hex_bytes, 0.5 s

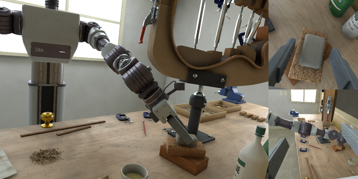R -439 -152 659, 92 7 38, 38 -34 -86, 104. L 187 237 568, 73 68 -5, -6 -1 -100, 66. Camera 326, 2 20 98, 99 -12 0

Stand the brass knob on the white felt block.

8008008008008008000006BF7F75B480080080040F
